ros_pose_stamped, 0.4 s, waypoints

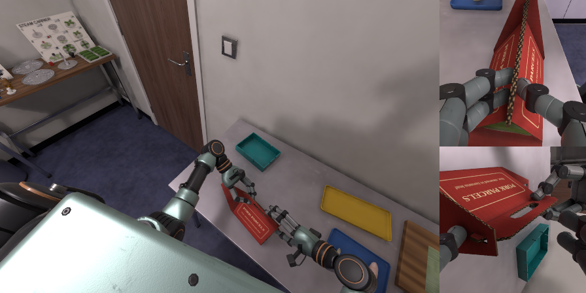R 344 -83 937, 39 72 -58, 27 51 82, 91, tips 0 -55 145, 12 53 147, -12 53 146. L 399 19 910, -31 -78 -54, -93 36 2, 0, tips 0 9 144, 12 -5 144, -12 -7 145. Base. Camera 121 28 1571, 56 23 -79, 38 -92 0
right_pose: {position: {x: 0.3442, y: -0.0833, z: 0.9365}, orientation: {x: 0.216, y: 0.861, z: 0.446, w: 0.113}}
right_gripper: {position: 0.0905}
right_thumb: {thumb_x: 0.0000, thumb_y: -0.0551, thumb_z: 0.1455}
right_index: {index_x: 0.0115, index_y: 0.0526, index_z: 0.1468}
right_middle: {middle_x: -0.0115, middle_y: 0.0526, middle_z: 0.1464}
left_pose: {position: {x: 0.3987, y: 0.0193, z: 0.9101}, orientation: {x: 0.498, y: -0.722, z: 0.265, w: 0.400}}
left_gripper: {position: 0.0000}
left_thumb: {thumb_x: 0.0000, thumb_y: 0.0091, thumb_z: 0.1444}
left_index: {index_x: 0.0115, index_y: -0.0049, index_z: 0.1438}
left_middle: {middle_x: -0.0115, middle_y: -0.0071, middle_z: 0.1452}
base: {forward: 0.0000, left: 0.0000, turn_left: 0.000}

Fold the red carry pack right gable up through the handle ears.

right_pose: {position: {x: 0.3372, y: -0.0967, z: 0.9505}, orientation: {x: 0.264, y: 0.849, z: 0.450, w: 0.089}}
right_gripper: {position: 0.0725}
right_thumb: {thumb_x: 0.0000, thumb_y: -0.0541, thumb_z: 0.1454}
right_index: {index_x: 0.0115, index_y: 0.0338, index_z: 0.1468}
right_middle: {middle_x: -0.0115, middle_y: 0.0329, middle_z: 0.1464}
left_pose: {position: {x: 0.3985, y: 0.0184, z: 0.9102}, orientation: {x: 0.498, y: -0.722, z: 0.264, w: 0.400}}
left_gripper: {position: 0.0041}
left_thumb: {thumb_x: 0.0000, thumb_y: 0.0132, thumb_z: 0.1447}
left_index: {index_x: 0.0115, index_y: -0.0086, index_z: 0.1442}
left_middle: {middle_x: -0.0115, middle_y: -0.0105, middle_z: 0.1455}
base: {forward: -0.0002, left: -0.0001, turn_left: 0.000}
